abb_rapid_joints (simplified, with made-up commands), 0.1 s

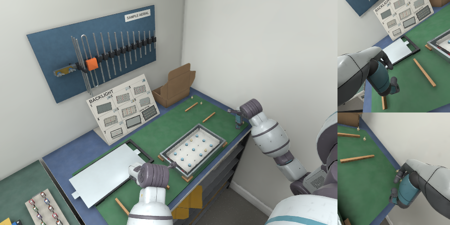R joints 9 16 17 123 -10 -100 44, 489 -500 904, -1 0 -100, 48 -88 -1, 8, tips 24 38 133, 26 78 135, 9 55 93. L joints 29 39 -29 127 21 -88 43, 575 182 951, 0 -1 -100, -100 1 0, 16, tips 24 -33 133, 26 -84 135, 8 -55 93. Torso joints 550. Base. Camera 162 448 1783, 52 -54 -65, -71 -70 1
T_ROB_R: MoveAbsJ [8.7,16.5,17.3,123.2,-10.1,-100.0,43.6], v10, fine, tool0;
T_ROB_R: g_MoveTo 7.6;
T_ROB_R: Set_thumb [24.0,38.2,133.2];
T_ROB_R: Set_index [26.5,78.0,135.3];
T_ROB_R: Set_middle [8.8,54.6,92.6];
T_ROB_L: MoveAbsJ [28.9,38.6,-29.3,126.6,21.0,-88.1,42.7], v10, fine, tool0;
T_ROB_L: g_MoveTo 16.0;
T_ROB_L: Set_thumb [24.0,-32.7,133.3];
T_ROB_L: Set_index [25.6,-83.7,135.1];
T_ROB_L: Set_middle [8.4,-54.5,92.9];
Set_torso [550.4];
Set_base [0.0,0.0,0.0];

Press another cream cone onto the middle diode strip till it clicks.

T_ROB_R: MoveAbsJ [7.0,19.7,22.7,121.1,-3.3,-95.2,39.4], v400, fine, tool0;
T_ROB_R: g_MoveTo 7.8;
T_ROB_R: Set_thumb [24.1,38.1,133.1];
T_ROB_R: Set_index [26.5,78.1,135.3];
T_ROB_R: Set_middle [8.7,54.1,92.2];
T_ROB_L: MoveAbsJ [29.1,38.6,-29.3,126.6,21.0,-88.3,42.7], v20, fine, tool0;
T_ROB_L: g_MoveTo 15.9;
T_ROB_L: Set_thumb [23.9,-32.9,133.3];
T_ROB_L: Set_index [25.4,-83.4,135.4];
T_ROB_L: Set_middle [8.4,-54.1,93.0];
